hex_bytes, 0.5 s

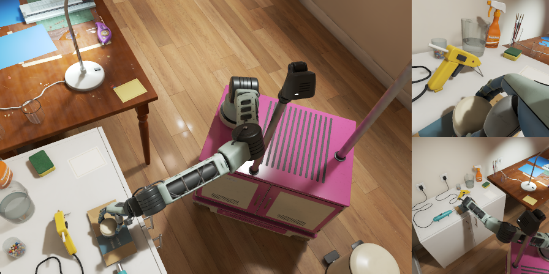R -240 1231 410, -30 84 -45, -83 0 55, 56, tips 12 4 105, 21 73 105, 6 72 105, -8 36 47, -18 35 42. Camera 1296, 7 84 54, 100 -8 0

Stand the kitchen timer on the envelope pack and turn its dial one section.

8008008008008008001BA8007237FE8028AD7FF8018BC80280280981E7FD80080D
